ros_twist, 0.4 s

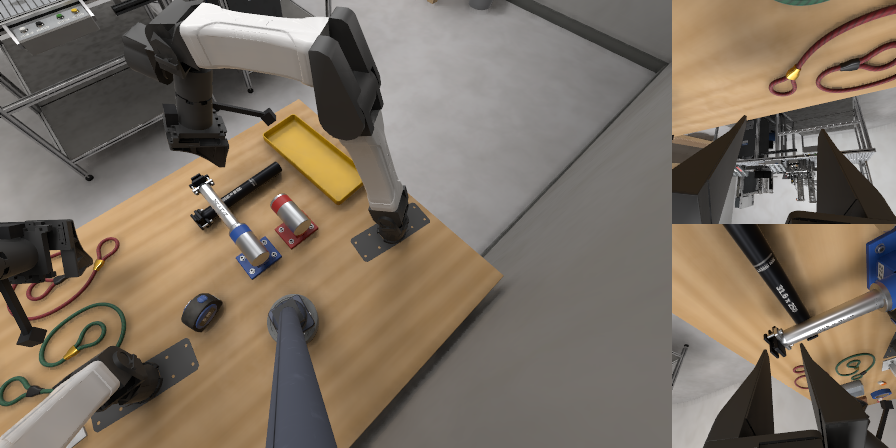R 357 -35 146, -1 39 -92, -99 13 6, 33. L 310 313 110, 58 -16 -80, 44 89 15, 75. Camera -108 -33 624, 37 -24 -90, -54 -84 0

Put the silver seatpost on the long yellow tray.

right_twist: {linear: {x: 0.053, y: 0.099, z: -0.031}, angular: {x: 0.21, y: -0.25, z: 0.77}}
right_gripper: {position: 0.033}
left_twist: {linear: {x: 0.000, y: 0.000, z: 0.000}, angular: {x: 0.00, y: 0.00, z: 0.00}}
left_gripper: {position: 0.075}
